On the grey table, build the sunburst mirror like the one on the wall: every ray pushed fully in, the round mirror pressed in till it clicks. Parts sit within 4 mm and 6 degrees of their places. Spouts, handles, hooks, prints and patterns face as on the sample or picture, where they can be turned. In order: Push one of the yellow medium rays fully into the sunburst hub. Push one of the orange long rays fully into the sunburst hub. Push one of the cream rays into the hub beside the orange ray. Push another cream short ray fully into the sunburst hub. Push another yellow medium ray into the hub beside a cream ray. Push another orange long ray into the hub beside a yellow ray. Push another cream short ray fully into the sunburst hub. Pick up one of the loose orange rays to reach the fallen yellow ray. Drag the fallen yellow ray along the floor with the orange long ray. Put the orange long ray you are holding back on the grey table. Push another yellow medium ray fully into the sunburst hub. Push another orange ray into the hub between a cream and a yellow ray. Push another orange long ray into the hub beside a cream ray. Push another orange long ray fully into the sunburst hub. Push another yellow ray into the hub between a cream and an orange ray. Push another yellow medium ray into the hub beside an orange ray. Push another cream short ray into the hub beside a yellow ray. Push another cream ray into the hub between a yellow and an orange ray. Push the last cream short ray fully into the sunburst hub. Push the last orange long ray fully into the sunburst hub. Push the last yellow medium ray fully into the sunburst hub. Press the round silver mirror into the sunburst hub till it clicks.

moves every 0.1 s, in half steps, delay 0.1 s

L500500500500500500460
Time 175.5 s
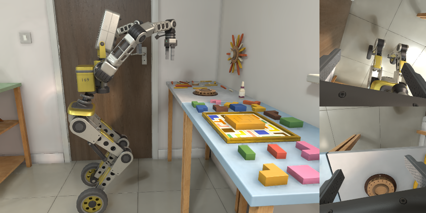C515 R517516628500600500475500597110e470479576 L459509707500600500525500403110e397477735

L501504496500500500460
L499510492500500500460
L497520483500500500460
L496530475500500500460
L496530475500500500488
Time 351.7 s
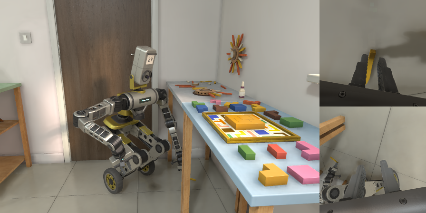C515 R457662526520592534419535454028e390595551 L559778700526596498542491590018e523658717

L500512500
L500508500
L500504500
hold
hold
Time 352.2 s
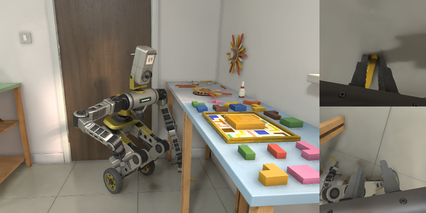C515 R457662526520592534419535454028e390595551 L559782700527596498542490590018e523660708

L500500500500500500489
hold
hold
hold
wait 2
L497490506500498502500
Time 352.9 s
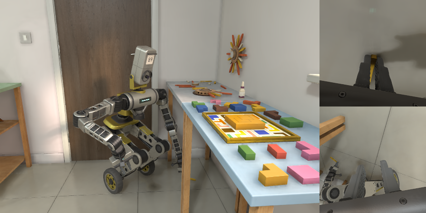C515 R457662526520592534419535454028e390595551 L559782700526596498542490590010e523660708

L494478513498496502500
L490462533497492504500
L484452546497488508500
L477454563494482509500
L472464568494480511500
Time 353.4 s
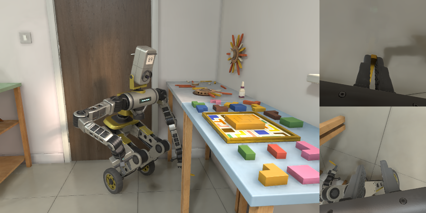C515 R457662526520592534419535454028e390595551 L556773708523597498536494593010e524654727

L474476573494480511500
L476484569496480512500
L479490553497486508500
L488494533497492504500
L493498515500496502500
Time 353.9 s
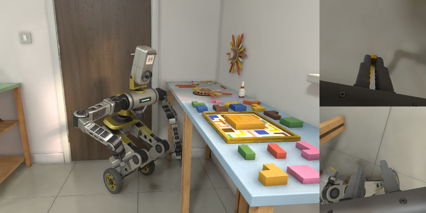C515 R457662526520592534419535454028e390595551 L550767725515599497520500598010e526645741

L499500506
hold
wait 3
L500500498
hold
hold
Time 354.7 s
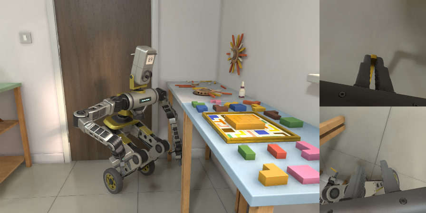C515 R457662526520592534419535454028e390595551 L549767726514599497519500598010e526644742

hold
L498502500
L491502505
L477504514502500500500
L461504524506500501500
L448506534510500502500
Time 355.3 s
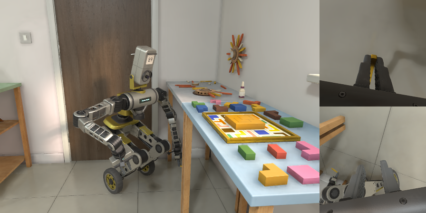C515 R457662526520592534419535454028e390595551 L546768728514599498519499598010e524644743

L432506545512498502500
L417504557512498500500e444498521
L406498567514498500500e439494524
L398492576518498501500e439488526
L393484583520498499500e441482527
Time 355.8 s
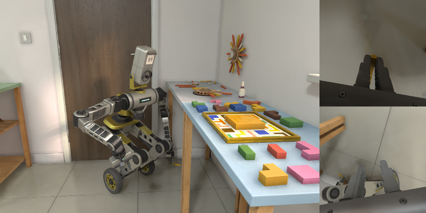C515 R457662526520592534419535454028e390595551 L528769741513599509518489598010e511644748

L390474587522498500500e445476527
L400466587522498502500e451472526
L419466572518500501500e464474522
L445472550512500500500
L469484525506500501500
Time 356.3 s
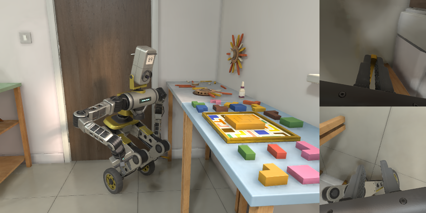C515 R457662526520592534419535454028e390595551 L499761765512595529517469594010e497637755

hold
hold
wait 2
R500496500 L500496500
R500490500e500488500 L500490500e500490500
R500482500e500478500 L500482500e500482498
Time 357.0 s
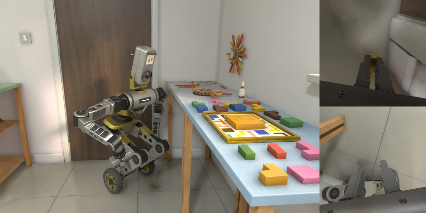C515 R457661526520592534419535454028e390595551 L497759766512595530517468593010e496636757

R500476500e500474500 L500476500e501476496
R500470500e500470500 L500472500e500472498
R500466500e500464500 L500466500e498466500
R500458500e500460500 L500458500e500460502
R500454500e500458500 L500452500e501454504
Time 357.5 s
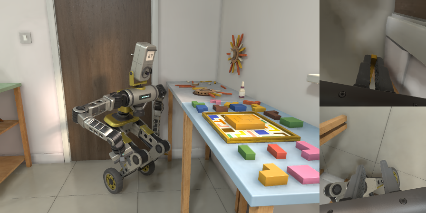C515 R457654526520592534419535454028e390587551 L497752766512595530517468593010e496628757

R500448500e498456500 L500448500e503450507
R500452500e500456500 L500452500e501452504
R500456500e500458500 L500456500e502456502
R500460500e500460500 L500460498e500460500
R500460500e500460500 L500460500e500460500
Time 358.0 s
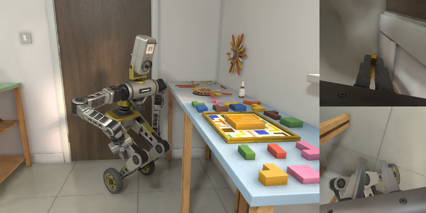C515 R457641526520592534418535454028e390576551 L497739767512595530517468593010e496615758

R500462500e500460500 L500462500e498462498
R500462500e500460500 L500462500e498462498
R500458500e500460500 L500460500e500460500
R500460500e500460500 L500460500e500460500
R500458500e500460500 L500458500e500458500
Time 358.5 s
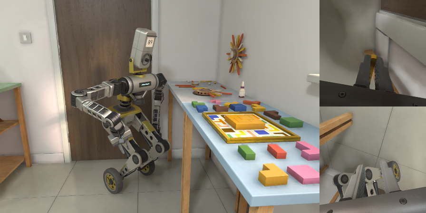C515 R457630526520592534419535454028e390565551 L497728767512595530517468593010e496604758

R500460500e500458500 L500460500e500460498
R500458500e500458500 L500458500e500458500
R500458500e500458500 L500458500e500458500
R500460500e500458500 L500460500e500460498
R500458500e500458500 L500458500e500458500
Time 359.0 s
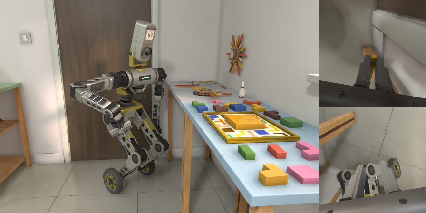C515 R457618526520592534419535454028e390553551 L497716767512595530517468593010e496593758

R500458500e500458500 L500458500e500458500
R500456500e500456500 L502456500e500456502
R500458500e500458500 L500458498e500458500
R500460500e500460500 L500460500e500460498
R500460500e500458500 L500458500e500458500
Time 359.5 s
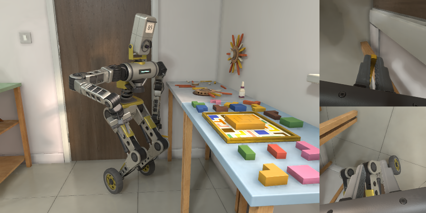C515 R457607526520592534419535454028e390542551 L497705766512595530517468593010e497581758

R500460500e500458500 L500458500e500458500
R500456500e500458500 L500456502e500458500
R500456500e500456500 L500456500e500458500
R500458500e500456500 L500460500e498460498
R500460500e500458500 L500460500e498460498
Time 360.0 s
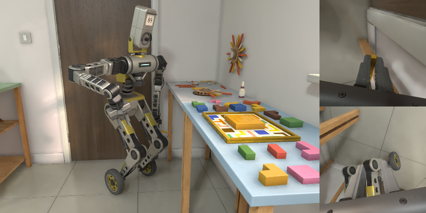C515 R457596526520592534419535454028e390530551 L497694767512595530517468593010e497570758

R500456500e500458500 L500456500e500456500
R500456500e500456500 L500456500e500456500
R500456500e500456500 L500456500e500456500
R500456500e500456500 L500456500e500456500
R500456500e500456500 L500456500e500456500
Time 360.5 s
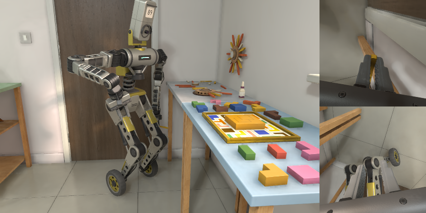C515 R457584526520592534419535454028e390518551 L497682766512595530517468593010e496558758

R500456500e500456500 L500456500e500458500
R500458500e500456500 L500458500e500458500
R500460500e500458500 L500460500e500460500
R500460500e500460500 L500460500e498462500
R500460500e500460500 L500460500e498462498
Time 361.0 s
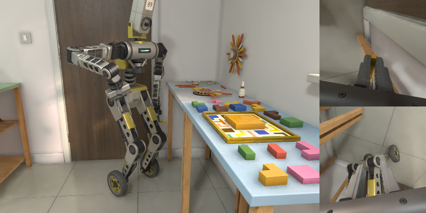C515 R457572526520592534419535454028e390506551 L497670767512595530517468593010e497546758

R500466500e502458500 L500464500e497464493
R500472500e502462498 L500472500e497470491
R500476500e502472498 L500478500e499478496
R500484500e500482500 L500484500e500484500
R500490500 L500488500e500490502
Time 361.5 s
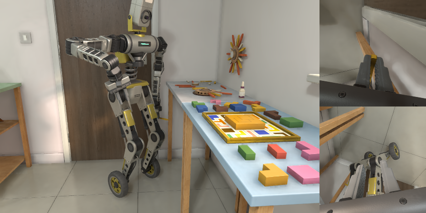C515 R457564526520592534419535454028e390496551 L497662767512595530517468593010e496537756

L500494500
hold
hold
hold
L500498498
L500498488497506504500
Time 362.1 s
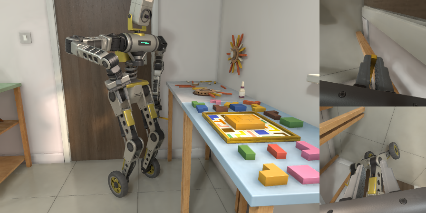C515 R457562526520592534419535454028e390495551 L497660766512595530517468593010e496536756

L501498472491514507500
L501494458486522510500e531490509
L493488448481530515500e545484512
L479480442476534522500e555478513
L463468445473536528500e562474515
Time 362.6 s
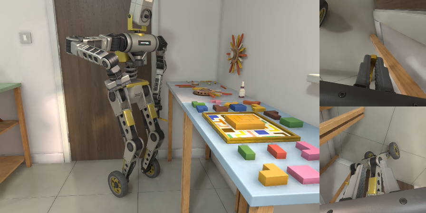C515 R457562526520592534419535454028e390495551 L496658756507598517537482591010e502534758

L447456453472536534500e569470512
L433444464471536540500e572466506
L423432477472532544500e573464502
L418420490476530547500
L418408502478526547500
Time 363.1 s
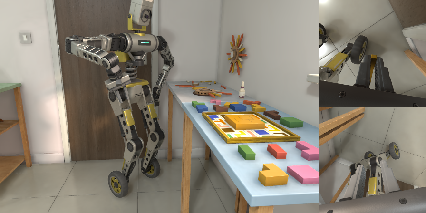C515 R457562526520592534419535454028e390495551 L479643746473596494564522574010e520526760

L418398515480522547500
L415380524482520550500
L411350534483520554500
L417334537485516552500e542436501
L434348531489510543500
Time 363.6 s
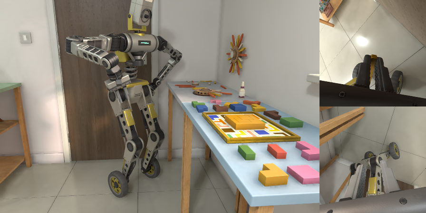C515 R457562526520592534419535454028e390495551 L456609753431572489557563554010e536514759

L454378523493506531500
L471410513494502521500
L482438509496500513500
L491466505
L498490500500500502500
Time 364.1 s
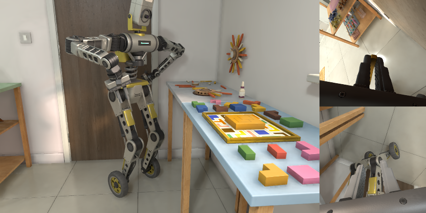C515 R457562526520592534419535454028e390495551 L446582757417554488543577548010e542501759

L500500500
hold
hold
R500498500 L500498500
R500486500e500486500 L500488500e500488498
R500468500e500468500 L500470500e500470498
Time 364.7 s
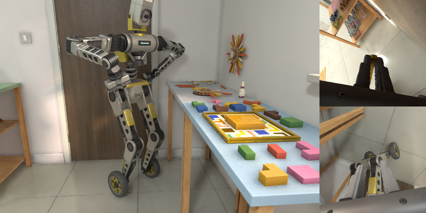C515 R457562526520592534419535454028e390495551 L446582757416553489542577548010e542501759

R500458500e500456500 L500458502e500458500
R500458500e500456500 L500456502e500456500
R500460500e500460500 L502460500e500460500
R500474500e500472500 L502474500e500472500
L500490500e496492501
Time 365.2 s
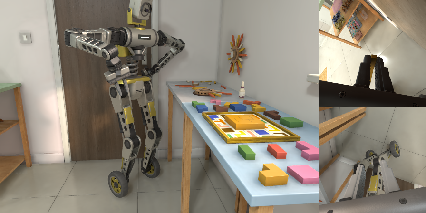C515 R457551526520592534419535454028e390485551 L446571757416554489543577548010e543491759

hold
hold
hold
hold
L504500499498502500500
L511502498
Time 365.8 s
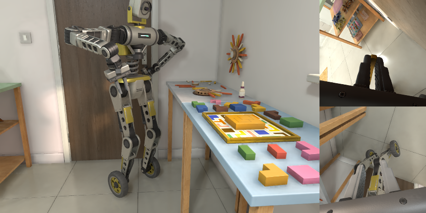C515 R457550526520592534419535454028e390483551 L446570757416554489543577548010e542489759

L523506496496506497500
L538508492491510492500
L551508488489512490500
L561506486486516489500
L578506483480524486500
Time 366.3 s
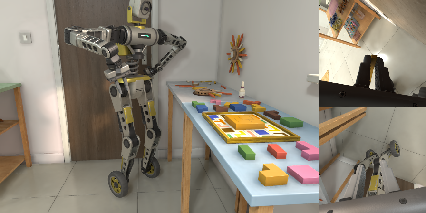C515 R457550526520592534419535454028e390483551 L454572756418557491549577540010e546486757

L603502479473534481500
L622492476465542480500
L626480477459548481500
L615472481456550484500
L596468486459544489500
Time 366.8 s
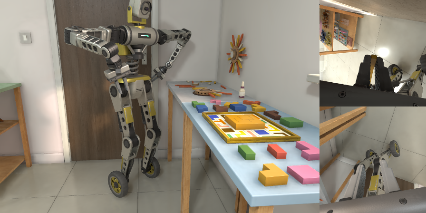C515 R457550526520592534419535454028e390483551 L482570750427568500568573498010e554468749

L579466489464538494500
L566464493468536499500e476438498
L557464497472534499500e469446503
L549466500474530500500e469456505
L540466501477524502500e471464505
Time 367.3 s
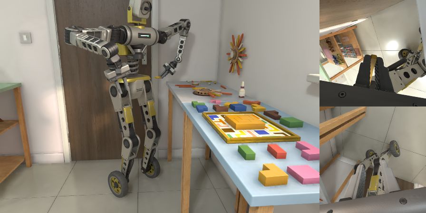C515 R457550526520592534419535454028e390483551 L502562747431572503563562454010e550449746

L532472501481520503500e474474508
L522478502488516502500e481482505
L514486502491510503500e489490504
Le496496501
L502498500
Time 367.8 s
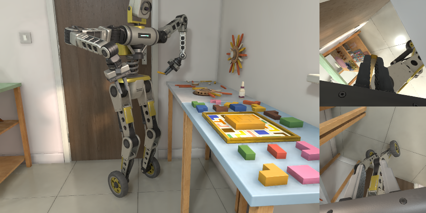C515 R457550526520592534419535454028e390483551 L512554747430572504550553431010e544442747

hold
hold
hold
L504504499500502498500
L523510498497510491500
